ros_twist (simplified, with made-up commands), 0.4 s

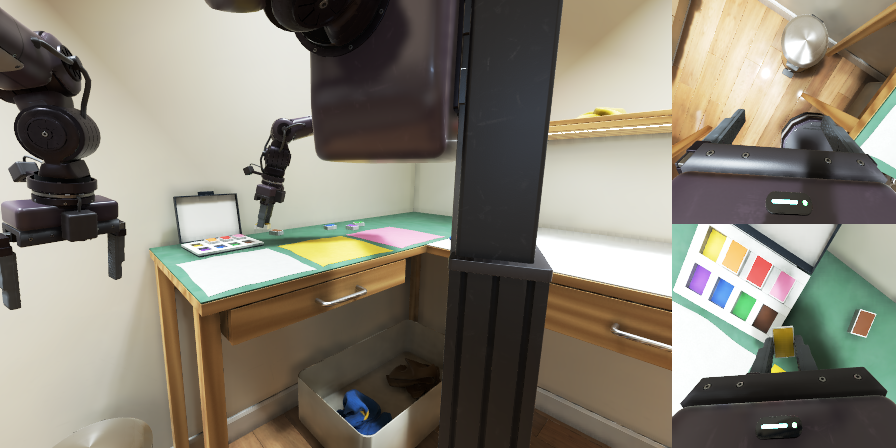R 531 -270 869, 25 7 -97, 26 -97 0, 29. L 434 280 872, 18 0 -98, 0 -100 0, 110. Base. Camera -93 490 1031, 43 -89 -17, -90 -44 0

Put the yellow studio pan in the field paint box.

right_twist: {linear: {x: 0.124, y: 0.137, z: 0.001}, angular: {x: -0.01, y: -0.01, z: -0.70}}
right_gripper: {position: 0.024}
left_twist: {linear: {x: 0.000, y: 0.001, z: 0.000}, angular: {x: 0.00, y: 0.00, z: 0.00}}
left_gripper: {position: 0.110}
cmd_vel: {linear: {x: 0.000, y: 0.000}, angular: {z: 0.000}}
